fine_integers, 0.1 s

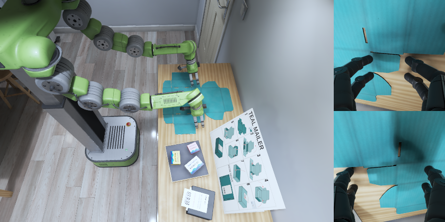R 698 -140 879, 24 16 -96, -2 99 16, 126, tips 18 -75 146, 18 74 147, -18 74 147, -18 -74 147. L 705 134 875, 25 -16 -96, 3 99 -16, 59, tips 18 36 146, 18 -39 146, -18 -39 146, -18 39 146. Base. Camera 495 -696 1867, 1 51 -86, 100 -3 -1
69804,-13992,87925,-44,28908,2348,12610,1789,-7466,14645,1842,7387,14664,-1842,7382,14666,-1842,-7381,14667,70493,13431,87514,151,28798,-2389,5919,1833,3631,14616,1842,-3888,14643,-1842,-3890,14642,-1842,3861,14639,0,0,0

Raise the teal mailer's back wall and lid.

69287,-13688,87744,-283,28884,2505,12610,1889,-7266,14745,1842,7362,14675,-1842,7362,14675,-1842,-7362,14674,69331,14275,87146,7,28821,-2485,7774,1833,5131,14615,1842,-4319,14634,-1842,-4321,14633,-1842,4292,14631,-29,1,5
